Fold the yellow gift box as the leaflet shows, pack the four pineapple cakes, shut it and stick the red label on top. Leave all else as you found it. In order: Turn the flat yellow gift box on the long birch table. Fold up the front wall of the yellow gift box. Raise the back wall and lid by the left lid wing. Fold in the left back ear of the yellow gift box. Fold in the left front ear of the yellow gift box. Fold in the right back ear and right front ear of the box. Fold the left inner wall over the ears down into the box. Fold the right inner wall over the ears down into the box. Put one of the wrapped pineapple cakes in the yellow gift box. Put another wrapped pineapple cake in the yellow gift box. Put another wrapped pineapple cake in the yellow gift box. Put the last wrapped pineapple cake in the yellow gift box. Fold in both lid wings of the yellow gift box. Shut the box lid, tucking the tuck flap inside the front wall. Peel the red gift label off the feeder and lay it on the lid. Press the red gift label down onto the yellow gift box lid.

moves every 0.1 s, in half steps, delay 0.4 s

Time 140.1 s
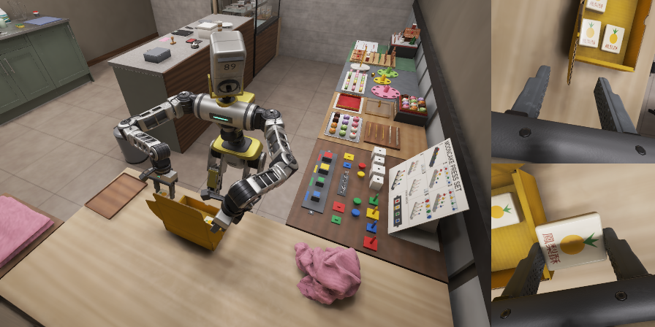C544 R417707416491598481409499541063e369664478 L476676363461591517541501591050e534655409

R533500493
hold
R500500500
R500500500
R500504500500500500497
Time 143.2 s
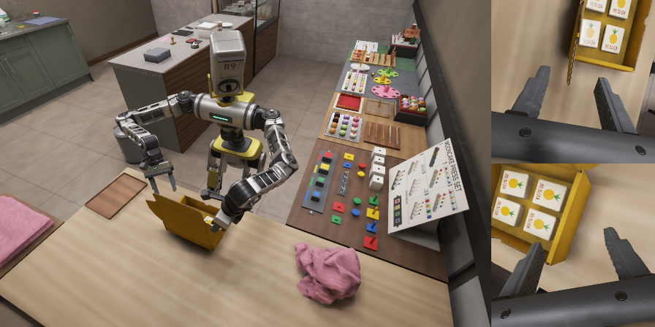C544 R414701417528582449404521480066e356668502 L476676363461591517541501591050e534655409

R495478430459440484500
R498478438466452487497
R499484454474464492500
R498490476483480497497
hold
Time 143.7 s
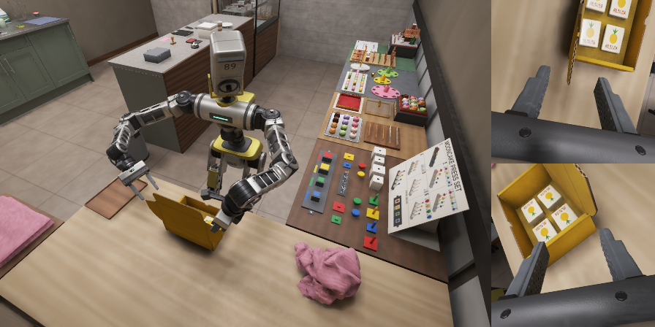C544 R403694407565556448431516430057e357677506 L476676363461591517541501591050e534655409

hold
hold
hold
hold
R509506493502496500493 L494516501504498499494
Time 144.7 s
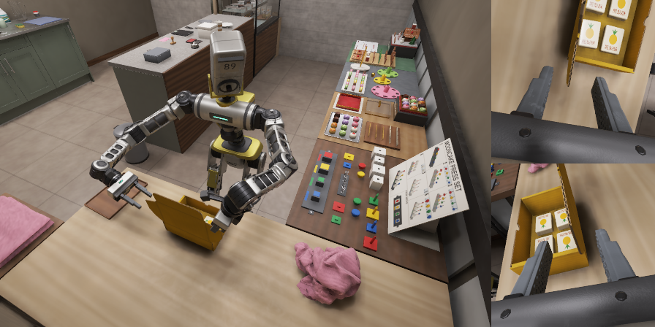C544 R404691397583541461456505410044e365680489 L475678364462591518540499592044e534655409

R515506494500500500460 L492518503500500500460
R506504497500500500486 L496506501500500500486
hold
hold
hold
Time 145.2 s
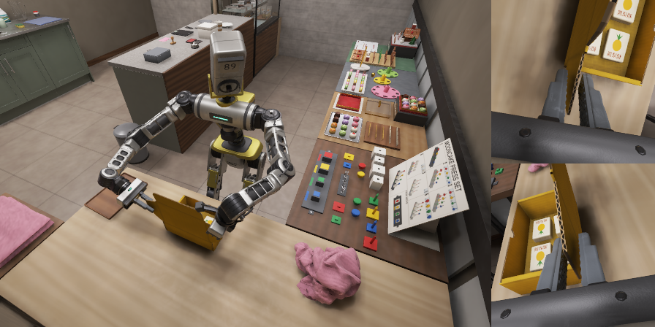C544 R413696392583541463457505410003e370683484 L471691365463591520539495592003e532662409

hold
R502502500
R502502500500504500500 L500502502500496500500
R502504502500526502500e474506541 L501502506500476498500
R505504505502548502500 L502502510500456498500
R507504509502554502500 L500502512500450498500
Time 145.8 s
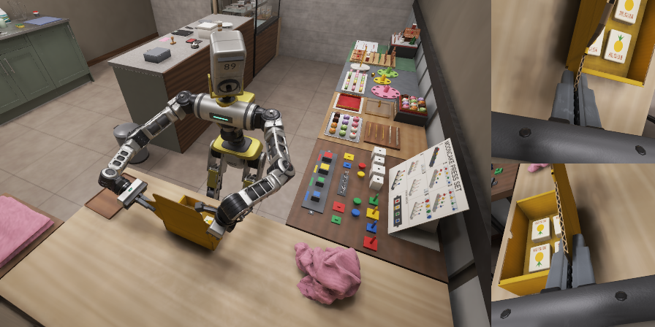C544 R413696392583541463457504410002e370683484 L471691365462591520538496592002e532663409

R507504507502550502500e464478554 L500502512502452498500
R507504505502546502500e468462540 L498502511502454498500
R507504505502544502500 L498502511500456498500
R507506505502540502500 L498502511500458498500
R509506505502536502500 L497502509500460498500e519500505
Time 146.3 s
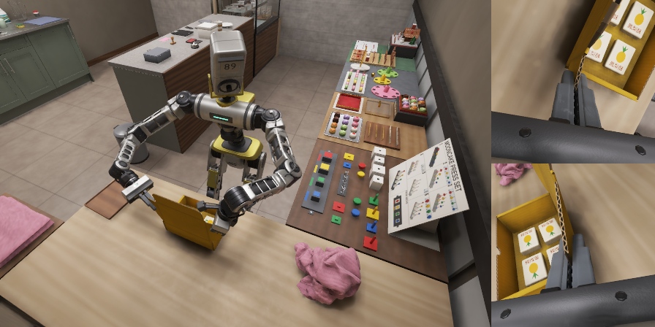C544 R413696393569542441434504425002e363684495 L471691367459591509513497599002e540666411

R511506504502536502500 L497502509500462498500e515498504
R511506504500536502500e523556492 L497504509500462498500e513500504
R513508504498544502500e542582483 L496504513498456500500
R515508504497554505500e560588468 L494504515494444501500
R515508504494562503500e574580454 L495506519492438503500
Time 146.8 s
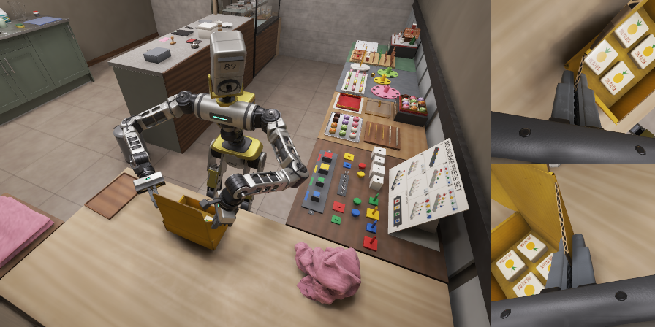C544 R415695394541542419410502456002e358678502 L471691369460591492474498597002e547668412

R517510505488564504500e585572446 L495506521489436508500
R517512507482562503500e589564449 L498508525485438510500
R518514509476554504500 L500512526480444515500
R516516514470544505500 L502516528475452520500
R515518518465532508500 L507520529471466523500
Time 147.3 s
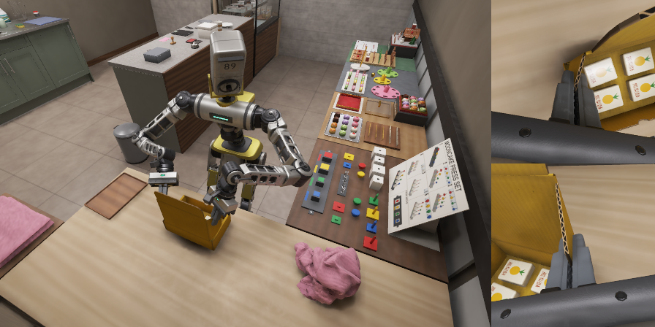C544 R418695396499538408400499501002e370697496 L470691373467589470434501575002e550669414

R511520520463520510500 L509522529467480521500
R509520519466510514500e511518518 L510524525467492519500
R507520517470504513500e501508516 L510524523470498515500
R506516513480500511500e496504513 L509520517477502510500
R504512510487498508500 L506514511486502504524
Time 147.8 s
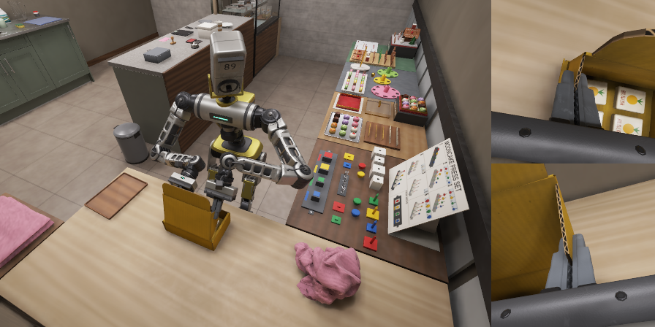C544 R422697399457516411410501543002e391711489 L470693380474577441408499539002e553675416

L503508506494502503500
R500504500500500502500
hold
L503494504
L513476518502500498500
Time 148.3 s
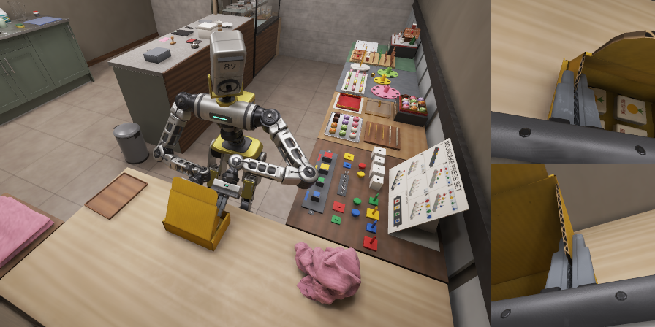C544 R424702404453484413412505547002e391714493 L473698386468552421407496536004e561681421

L526458524500508490514
L538448508500528472500
L547448489499546456500
L542454473498556450500
L533462464500556447516
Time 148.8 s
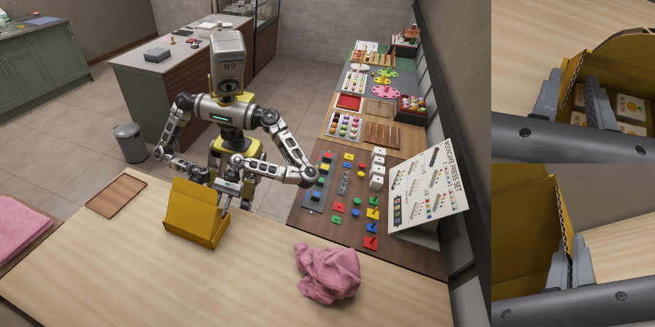C544 R424702404453483413412504547002e391714493 L474696388467552421407496536026e562681422

L514464463499556445500
L497460466499558445500
L479458467497558446500
L463458473497558446500
L441462487497558444500
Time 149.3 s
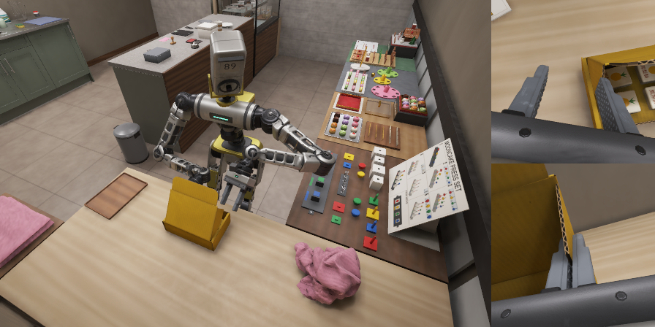C544 R424702404453483413412504547002e391714493 L483685386461563433428524565054e575665426

L422464506498554448500e389448453
L403472530499546456500
R500502500502500500500 L401480542498538464500
L419488539498526474500
L448494527497516484500
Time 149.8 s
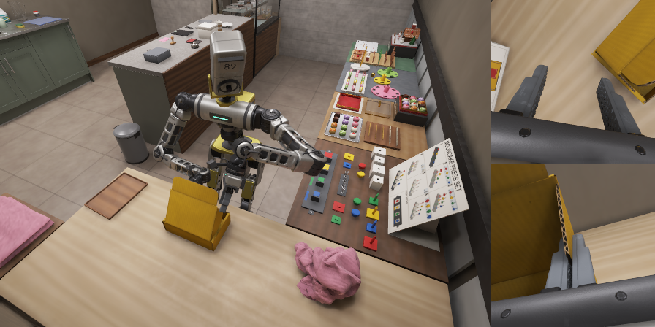C544 R424702404453483413412504547002e391714493 L477673377469583453495548588056e559656416

L476498512499508494500
hold
hold
L509518531504498499500
L516534560508498497500
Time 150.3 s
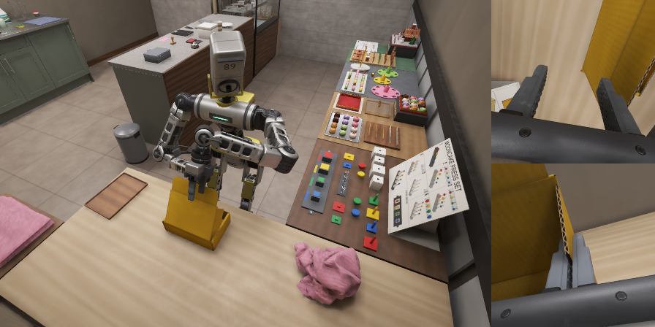C544 R424702404454483413412504546002e391714493 L455668386482590460536544582056e532646410

L517542558509498494500e514506500
L512546539513498494500e514494502
L507552521515500494500e510504500
L504558510515500494500
L500558498515500494500
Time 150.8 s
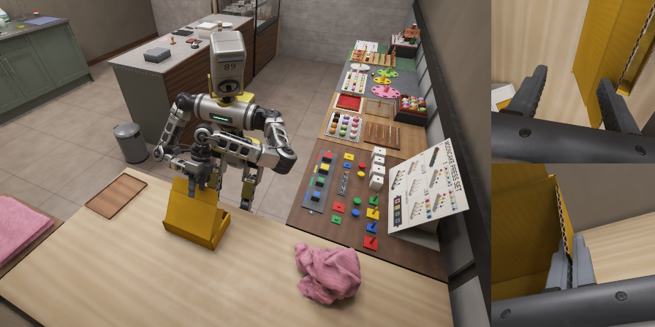C544 R424702404454483413412504546002e391714493 L455670391483591462537542583056e532648410

L494554487517500493500
L491542481517500493500
L491532479517500493500
L490526477515500494500
L491522479512500496500
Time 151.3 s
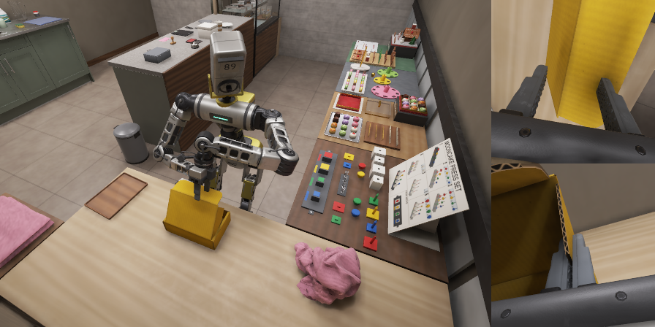C544 R424702404454483413411505546002e391714493 L458684398488596474538529588056e534650410

L494516487508500497500
L497510496504500497488
L500508502504498499500
R502502500 L500508502502498500500
hold
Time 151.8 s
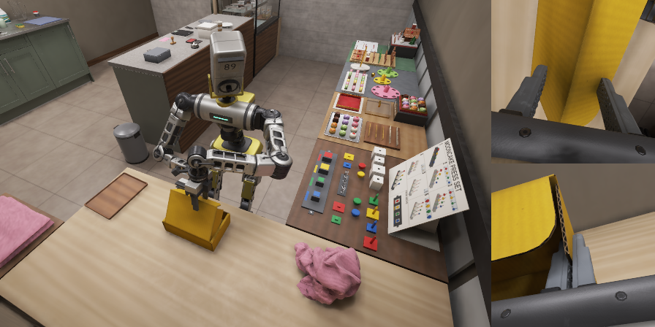C544 R424702404453483413412504547002e391714493 L456691394495599489540513591056e529653409

L500506498500500500497
L500506498500500500496
L500506498500500500490
hold
L500506500502500500497
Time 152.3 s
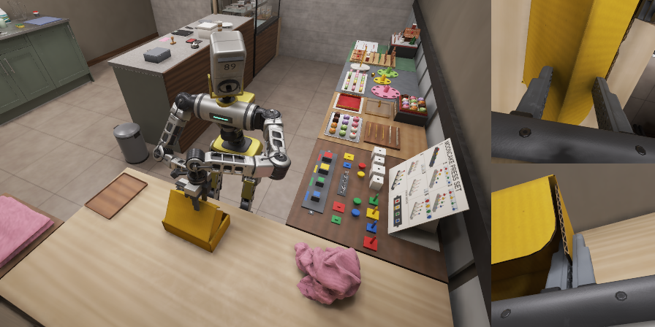C544 R424702404453483413412503547002e391714493 L456692394496600492540509591045e528654409

hold
hold
hold
R500500500500500500514
hold
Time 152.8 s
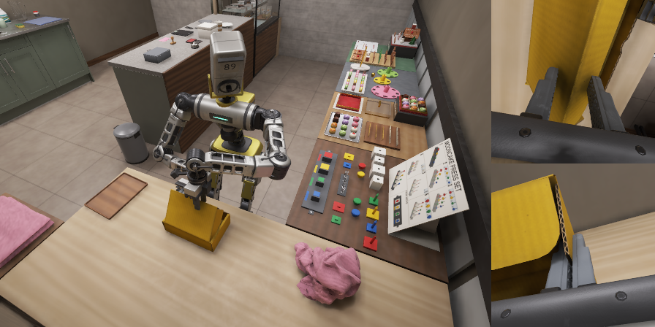C544 R424702404453483413412504547002e391714493 L456692394496600491540509591034e528654409

hold
hold
R506500513
R516500536
R525502557
R529500568e506514525
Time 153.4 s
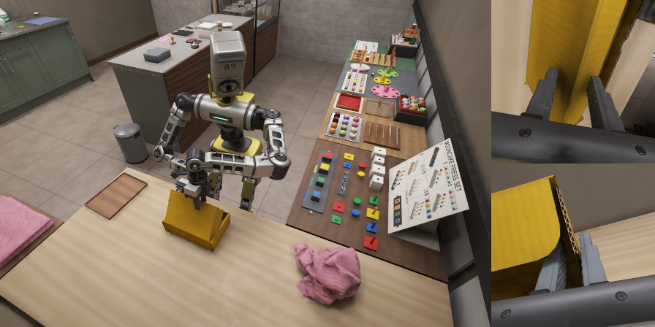C544 R424702404453483413412504547016e391714493 L456692394496600492540509591034e528654409

R522500563e502510524
R504500552e492506526
R476500538e472498529 L500508502496500503500
R446502527e449484538 L504514510489500506500
R416502505512492498500e416456546 L506526515477498510500
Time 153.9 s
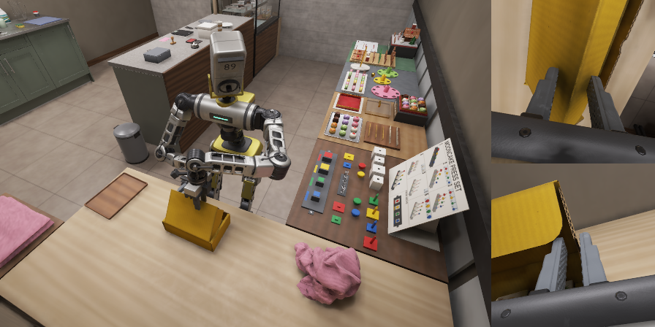C544 R428702413454483413412504546016e392717498 L456692394496600492540509591033e528654409

R395506474532476497500e383416553 L509536521466498514500
R381504464542476499528e381394555 L512544524458500519500
R375502479543492505500e409398549 L512548522456500519500
R374502496541510514500e438418540 L511548518458500519500
R371502504537520518500e456430531 L508546515462500518500
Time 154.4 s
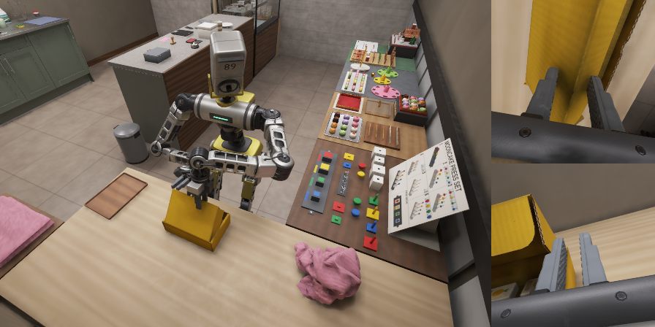C544 R423702424454484413411503546016e381713507 L457694395493599486540516590033e532655409

R371498514536524521500 L506540511468500515500
R375492528536524523500 L503534508474500512500
R381484543534522523500 L503524508494502503509
R390474558532522521500 L506514511528502485500
R396468569529522520500 L506506513552500473500
